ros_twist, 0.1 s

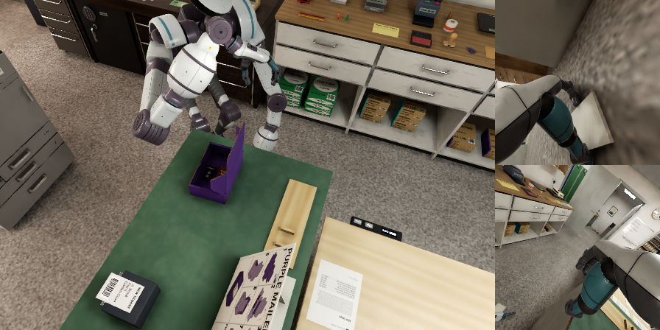R 622 -20 1085, 16 9 -98, 59 79 17, 80, tips 21 8 153, 30 108 154, 6 108 155. L 563 197 11, 24 52 -82, -91 42 0, 119, tips 17 16 150, 35 -86 134, 6 -184 132. Base. Camera 1420 -618 1879, -49 34 -81, 54 84 3

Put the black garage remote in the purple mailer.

right_twist: {linear: {x: 0.000, y: 0.000, z: 0.000}, angular: {x: 0.00, y: 0.00, z: 0.00}}
right_gripper: {position: 0.080}
right_thumb: {thumb_x: 0.000, thumb_y: 0.000, thumb_z: 0.000}
right_index: {index_x: 0.000, index_y: 0.000, index_z: 0.000}
right_middle: {middle_x: 0.000, middle_y: 0.000, middle_z: 0.000}
left_twist: {linear: {x: -0.001, y: 0.001, z: 0.010}, angular: {x: -0.10, y: -0.10, z: 0.00}}
left_gripper: {position: 0.119}
left_thumb: {thumb_x: 0.014, thumb_y: 0.000, thumb_z: 0.002}
left_index: {index_x: 0.000, index_y: 0.000, index_z: 0.000}
left_middle: {middle_x: 0.000, middle_y: 0.000, middle_z: 0.000}
cmd_vel: {linear: {x: 0.000, y: 0.000}, angular: {z: 0.00}}
